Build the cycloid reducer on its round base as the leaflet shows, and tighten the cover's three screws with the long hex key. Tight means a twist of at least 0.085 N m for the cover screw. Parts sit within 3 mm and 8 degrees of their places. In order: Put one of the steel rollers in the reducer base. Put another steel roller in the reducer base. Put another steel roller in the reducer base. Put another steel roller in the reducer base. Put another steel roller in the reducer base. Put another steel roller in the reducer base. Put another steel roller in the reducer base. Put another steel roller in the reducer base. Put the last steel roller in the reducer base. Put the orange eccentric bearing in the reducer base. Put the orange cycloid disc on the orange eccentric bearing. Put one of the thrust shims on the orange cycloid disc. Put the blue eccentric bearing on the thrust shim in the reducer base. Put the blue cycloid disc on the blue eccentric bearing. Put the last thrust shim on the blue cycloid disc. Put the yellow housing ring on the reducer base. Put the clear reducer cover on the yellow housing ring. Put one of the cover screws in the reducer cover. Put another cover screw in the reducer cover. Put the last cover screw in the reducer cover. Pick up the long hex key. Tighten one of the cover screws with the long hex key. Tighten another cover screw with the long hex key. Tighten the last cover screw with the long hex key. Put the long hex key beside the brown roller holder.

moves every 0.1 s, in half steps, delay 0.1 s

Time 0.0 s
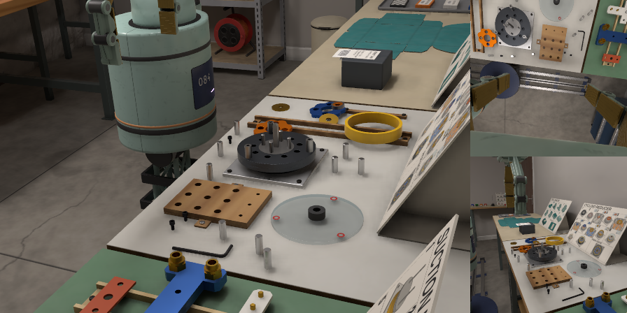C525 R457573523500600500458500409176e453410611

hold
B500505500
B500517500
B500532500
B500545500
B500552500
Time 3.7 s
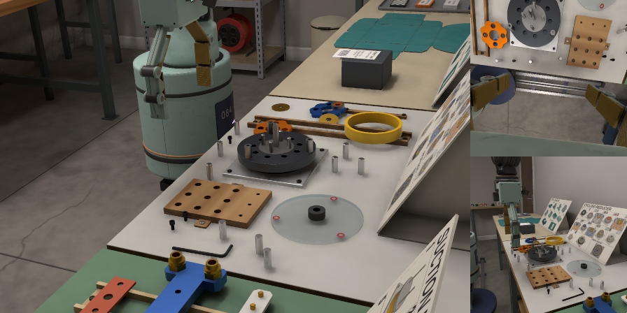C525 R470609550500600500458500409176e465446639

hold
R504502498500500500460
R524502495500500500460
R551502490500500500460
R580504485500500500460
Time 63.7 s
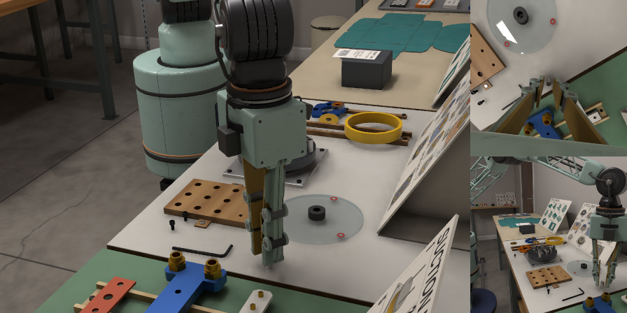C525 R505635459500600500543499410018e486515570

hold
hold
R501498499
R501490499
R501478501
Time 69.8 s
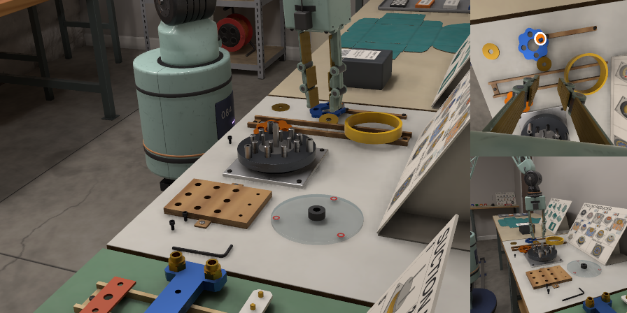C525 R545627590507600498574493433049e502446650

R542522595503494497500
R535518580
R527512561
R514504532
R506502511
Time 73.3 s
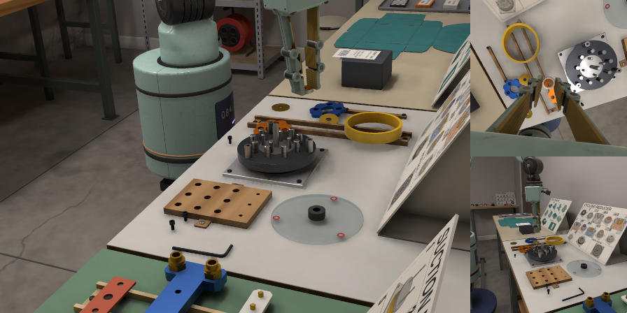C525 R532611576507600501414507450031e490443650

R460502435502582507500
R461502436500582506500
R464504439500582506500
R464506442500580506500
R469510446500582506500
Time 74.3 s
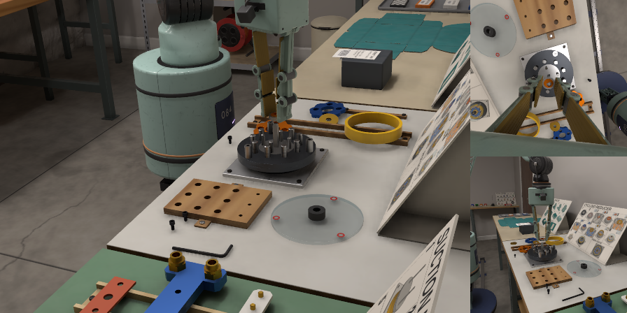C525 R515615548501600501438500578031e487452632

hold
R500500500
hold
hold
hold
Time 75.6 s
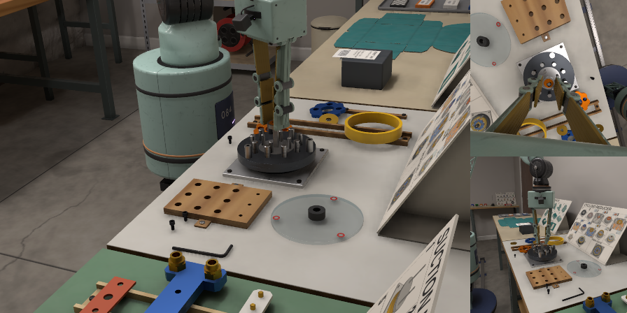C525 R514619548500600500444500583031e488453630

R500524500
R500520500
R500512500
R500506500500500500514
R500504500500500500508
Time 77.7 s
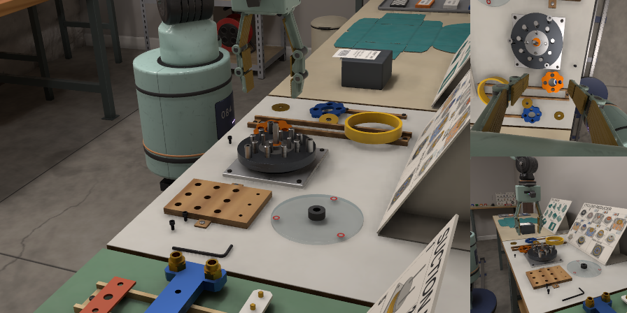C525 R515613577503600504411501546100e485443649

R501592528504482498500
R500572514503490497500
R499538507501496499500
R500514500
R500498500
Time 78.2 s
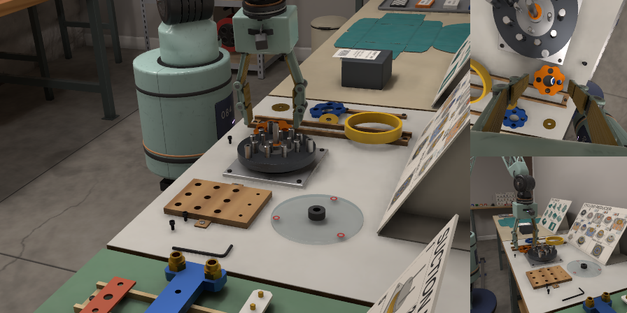C525 R515634584503600508405500532100e490450636

hold
R500502500
R499508501
R499516501501500499500
R499518501
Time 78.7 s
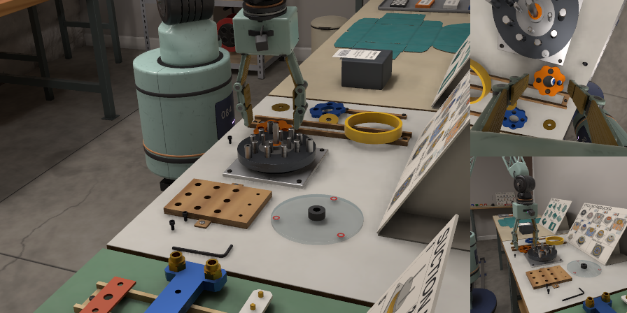C525 R515634584503600508405500532100e490450636

R499516501
hold
R500502500
hold
R500500500500500500460
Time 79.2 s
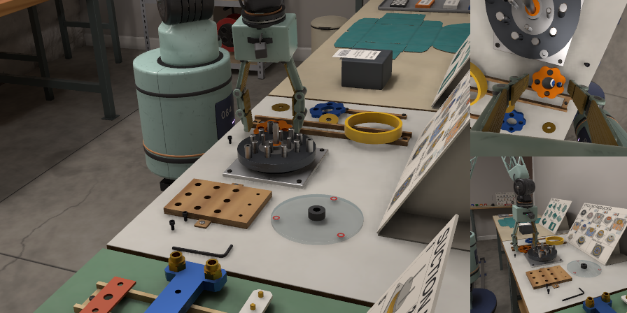C525 R514637584504600509405501532100e491452633

R500500500500500500460
R500500500500500500460
R500500500500500500460
R500500500500500500460
R500500500500500500490
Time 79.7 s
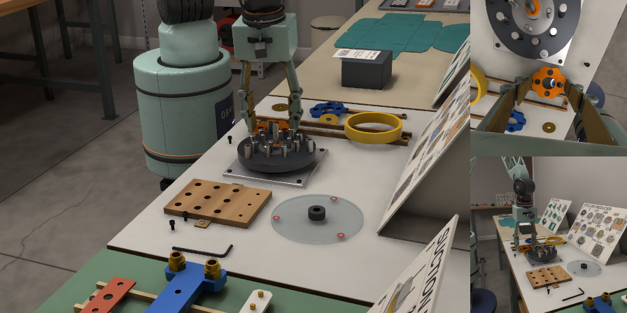C525 R514637584504600509405501532082e490452633

R500496500500500500490
R500486500500500500490
R500466497
R501442493
R499424480499502501500
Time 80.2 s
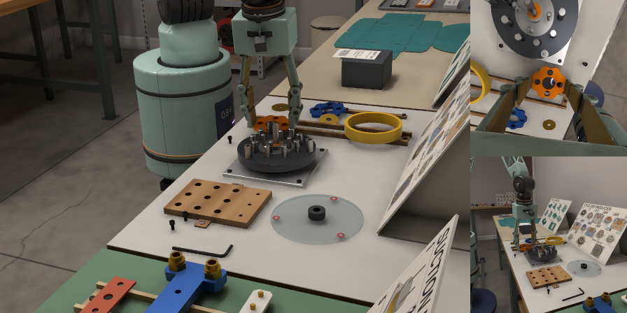C525 R514633584504600508405501532082e490450636

R499412460499504501500
R498418438497506503500
R501432418496506502500
R501456402494506503500
R500474392494508503500
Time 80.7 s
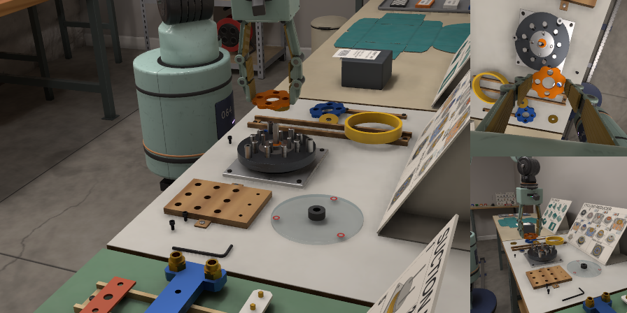C525 R514613570503600505407501536082e485445645

R500500395493510504500
R499524408490510505500
R501542435489506503500
R500546467
R500540492
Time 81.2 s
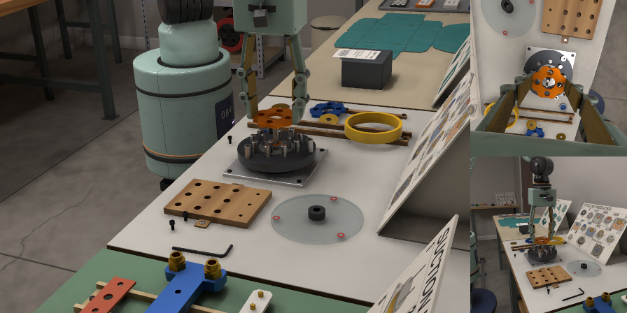C525 R514616548500600502409499542082e487452631

R500530500
R499518501
hold
hold
R501500499
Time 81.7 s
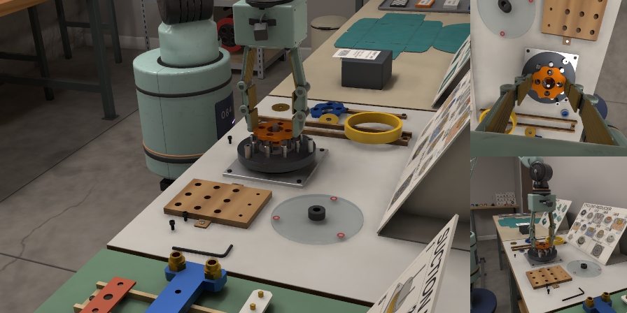C525 R514621548500600500409500542082e488454628

hold
hold
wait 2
R500502500
R497504500
R499508499
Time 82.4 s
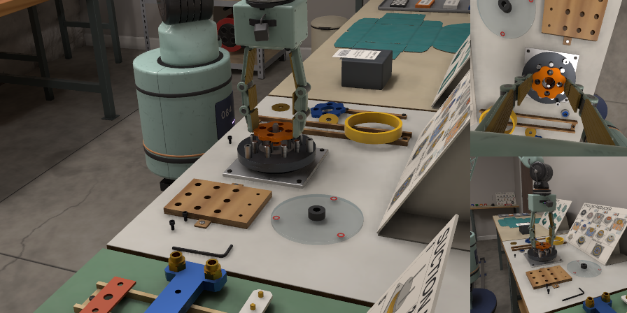C525 R514622548500600500409500542082e488454628

R500510500
R500510500
R499508501500502500514
R500504500500502500509
hold
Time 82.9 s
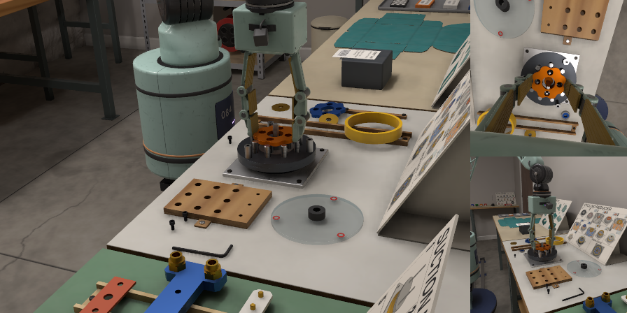C525 R514624548500600500409500542082e489455626

hold
hold
hold
hold
hold
R500492500
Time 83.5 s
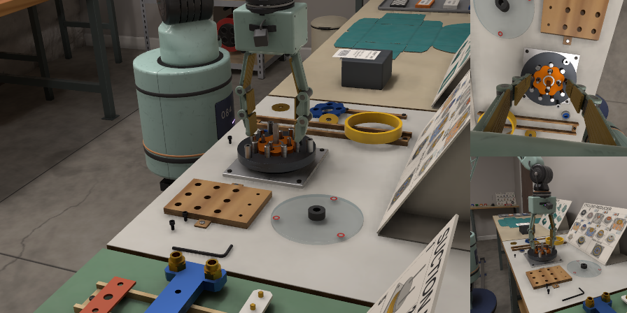C525 R514624547500600500409500543091e489455626

R502484504500498500469
R513474521504494498500
R528470540510492498500
R543474562513490498500
R555486579514488497500
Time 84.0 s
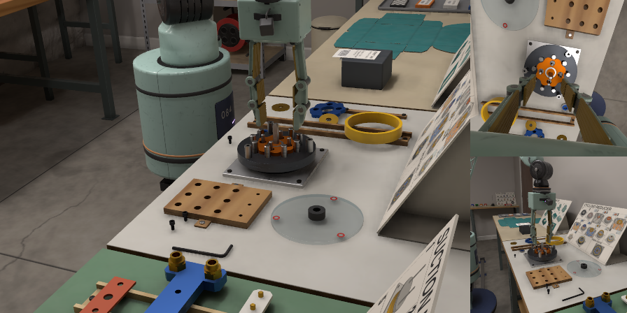C525 R518619553501600504408500539060e489453630

R560496587514488497500
R562502589515488495500
R562508589515488495500
R558514588514488494500
R559522586514490494500
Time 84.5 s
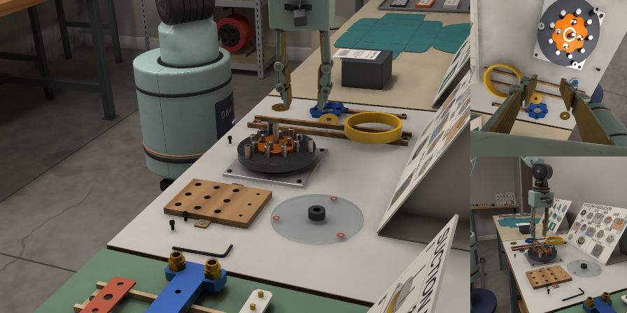C525 R533619575502599514404498529060e496450637

R558530585517490494500
R554544576517490494500
R547554569515490495500
R533558550513492495500
R519554526510494495500
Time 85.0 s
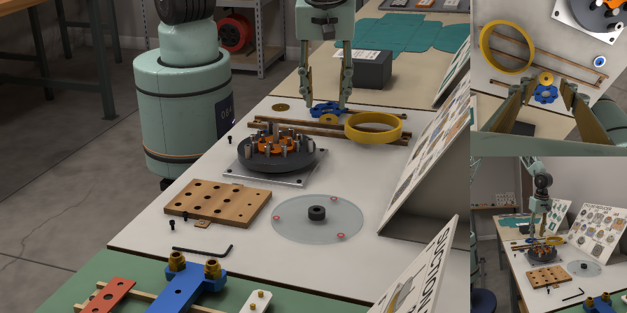C525 R547629595503597524402498519060e506453637

R505532510
hold
hold
hold
R501510501499500499500
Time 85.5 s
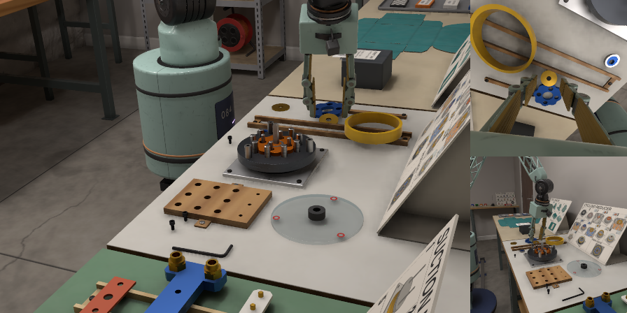C525 R548634597504596527402499518060e509457633

R502518504
R502522507
R500516506
hold
R500504500
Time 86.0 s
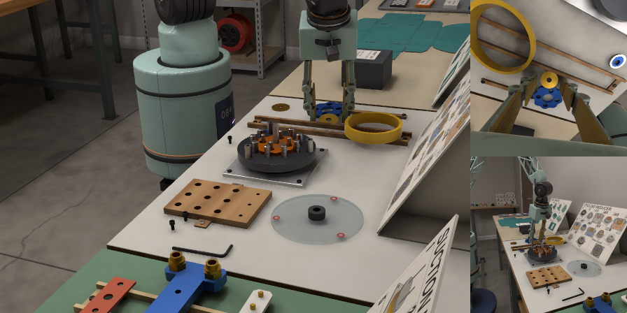C525 R548638598504596527402500518060e511459631

hold
R500500500500500500460
R500500500500500500460
R500500500500500500460
R500500500500500500460
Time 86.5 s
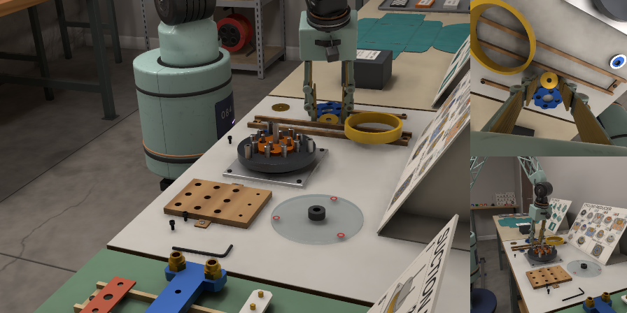C525 R548638598504596527402500518050e511459631

R500500500500500500460
R500500500500500500490
R500490500500500500490
R500474500500500500490
R497452494499498499500
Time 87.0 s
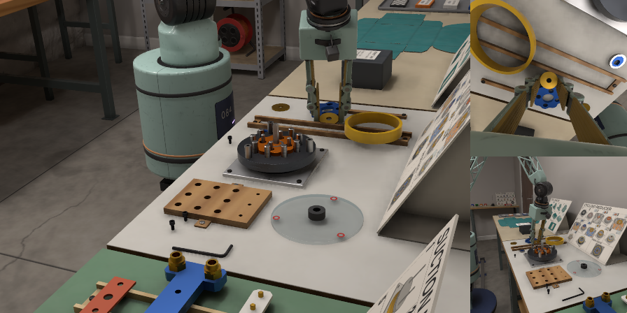C525 R548637598504596527402500518043e510458631

R491434486497494497500
R479426472493488496500
R468430453490482496500
R453440436490478499500
R446452424490478499500
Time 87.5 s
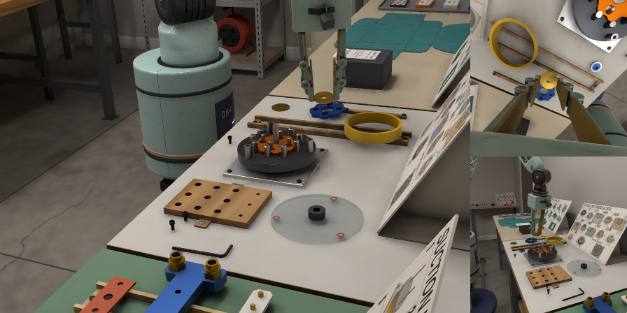C525 R543620591506598521400504508043e502450641

R443466418489478500500
R442474415486478500500
R441482414484478502500
R438488414484478502500
R438496414484476502500
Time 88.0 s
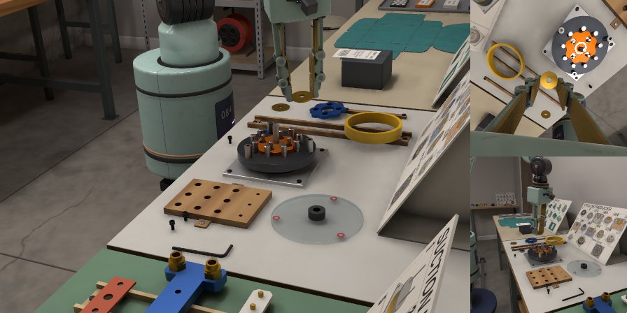C525 R528612570504599513401506487043e492449639

R440502413483476503500
R447510422483476506500
R457520440483478506500
R475522463487484505500
R488514483
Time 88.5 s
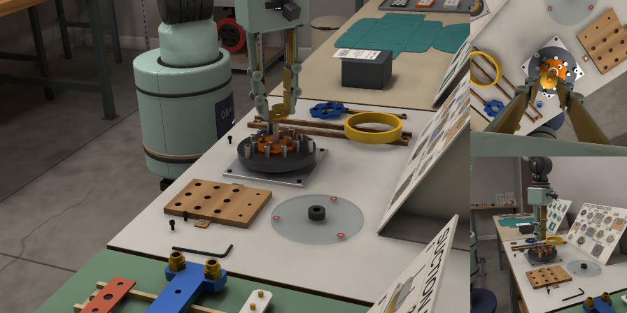C525 R515615551501600503406502467043e487451633

R498506496
hold
R500500500499500501500
R500500500
hold
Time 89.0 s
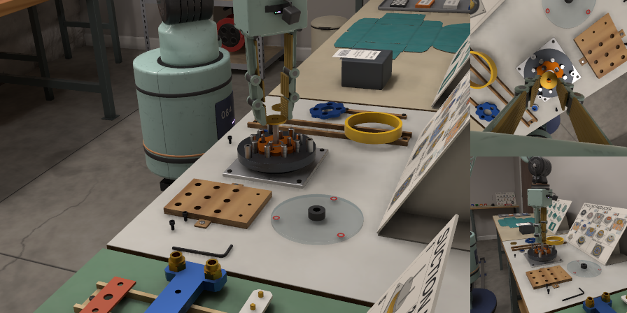C525 R514616550500600500406500466043e487451633

hold
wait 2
R500502500
R500506500
R500512500
R500518500
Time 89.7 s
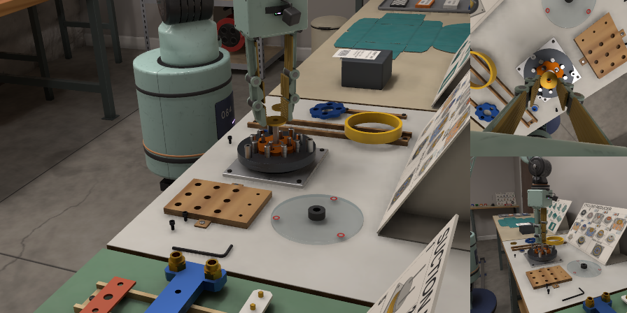C525 R514617550500600500406500466043e487452632

R500522500
R500522500
R500520500499500499500
R500518500
R500512500
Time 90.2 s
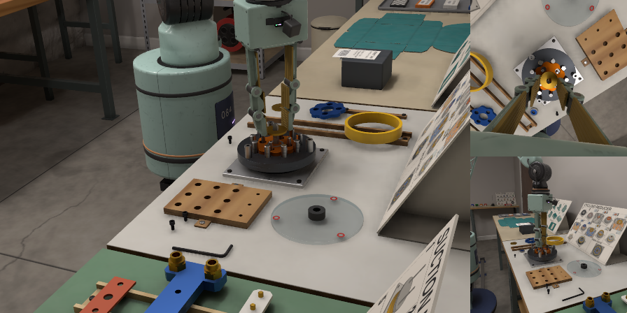C525 R514622550500600500406500466043e488454629

R500508500500500500514
R500502500500500500506
hold
hold
hold
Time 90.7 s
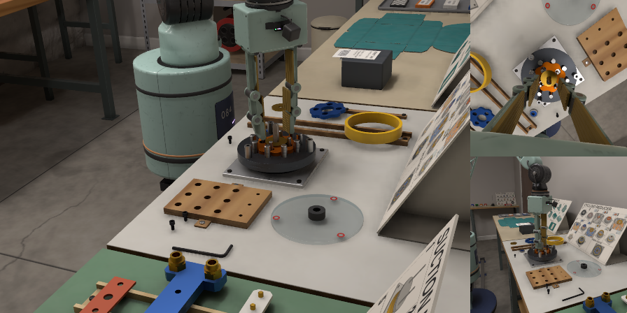C525 R514623550500600500406500466049e489454628

hold
R500494500
R500488503500502500500
R498480523500514500500
R494478550500528500500
R491484577500538500500
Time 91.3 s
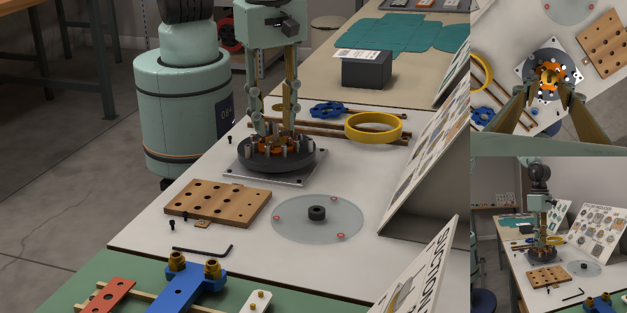C525 R514621551500600500405500469049e488453631

R490496595501542501500
R489512602501542501500
R487526601503540500500
R487544592503538500500
R489558578503534500500
